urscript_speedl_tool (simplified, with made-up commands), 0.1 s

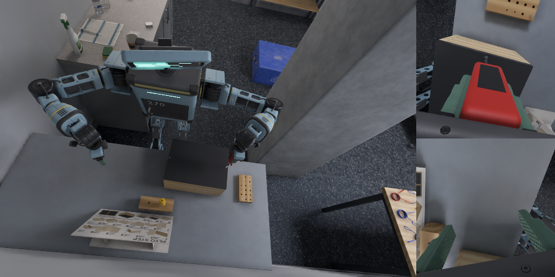R -389 1000 414, 0 100 1, -35 -1 94, 90. L 282 941 421, -1 100 0, -8 0 -100, 42. Base. Camera 2058, 13 87 48, 99 -15 0

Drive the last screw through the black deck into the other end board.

right: speedl(in_tool([0.000, 0.000, 0.000, 0.00, 0.00, 0.00]), a=5)
right: rq_move(47)
left: speedl(in_tool([-0.003, 0.001, -0.100, 0.00, 0.00, 0.00]), a=5)
left: rq_move(181)
set_base([0.000, 0.000, 0.00])
